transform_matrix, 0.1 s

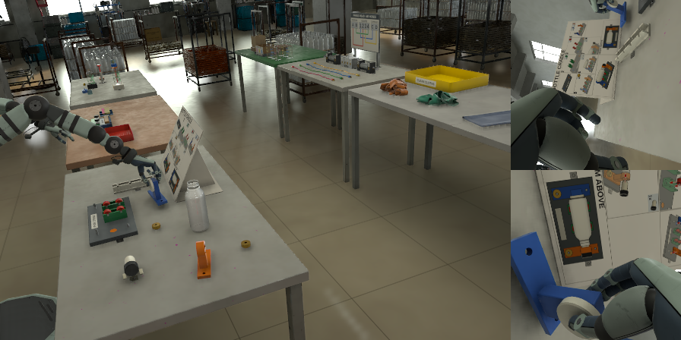R 622 -465 101, -7 -45 -89, 99 -15 0, 24, tips 15 21 106, 17 58 106, 3 57 107, -8 34 56. L 525 156 173, 47 -5 -88, -43 86 -27, 30, tips 13 -10 105, 13 -68 105, 5 -36 62, -8 -34 55. Base. Camera -47 -1965 794, 57 72 -40, 75 -65 -10
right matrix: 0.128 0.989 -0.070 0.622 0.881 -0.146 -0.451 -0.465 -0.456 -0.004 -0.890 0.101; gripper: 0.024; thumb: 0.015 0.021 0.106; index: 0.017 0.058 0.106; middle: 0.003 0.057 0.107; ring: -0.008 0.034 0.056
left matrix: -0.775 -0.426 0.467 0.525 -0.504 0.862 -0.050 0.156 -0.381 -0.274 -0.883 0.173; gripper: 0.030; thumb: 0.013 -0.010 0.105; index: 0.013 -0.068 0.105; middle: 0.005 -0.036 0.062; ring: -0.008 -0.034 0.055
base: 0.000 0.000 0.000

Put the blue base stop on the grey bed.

right matrix: -0.009 1.000 -0.003 0.607 0.892 0.007 -0.453 -0.452 -0.453 -0.006 -0.892 0.137; gripper: 0.009; thumb: 0.015 0.046 0.098; index: 0.018 0.048 0.104; middle: 0.003 0.046 0.103; ring: -0.008 0.033 0.055
left matrix: -0.774 -0.426 0.468 0.524 -0.505 0.862 -0.050 0.156 -0.381 -0.275 -0.883 0.173; middle: 0.005 -0.037 0.061
